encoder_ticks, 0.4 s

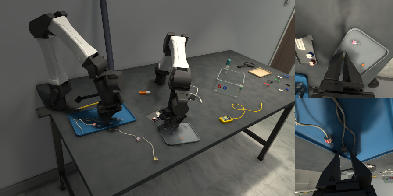R joints 32 -11 136 35 83 -21, 271 -166 28, 23 27 -93, -80 60 -2, 30. L joints 33 42 70 68 90 -56, 431 104 17, -2 0 -100, 100 2 -2, 8. Camera 941 -508 634, -65 54 -54, 57 81 12
2407,1926,3595,2445,2997,1814,30,2420,2529,2849,2825,3069,1410,8

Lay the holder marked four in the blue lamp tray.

2387,1990,3457,2506,3018,1889,30,2421,2528,2836,2834,3069,1410,0
